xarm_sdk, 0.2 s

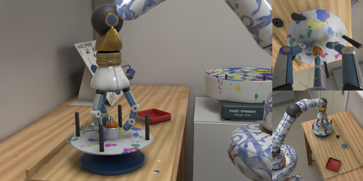R 542 142 105, -1 1 -100, -51 86 1, 54, tips 0 -35 147, 30 17 146, -31 18 147. Camera 436 918 351, 6 -98 -20, -100 -5 -2
arm.set_servo_cartesian([542.2, 141.6, 104.6, 179.3, -0.2, -149.2])
arm.set_gripper_position(326)
arm.move_thumb(0.0, -35.2, 146.7)
arm.move_index(30.4, 17.4, 146.1)
arm.move_middle(-30.8, 17.6, 146.9)

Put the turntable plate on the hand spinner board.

arm.set_servo_cartesian([541.5, 141.2, 99.4, 179.4, 0.0, -149.2])
arm.set_gripper_position(324)
arm.move_thumb(0.0, -34.7, 146.2)
arm.move_index(29.6, 16.9, 146.0)
arm.move_middle(-30.6, 17.5, 146.4)
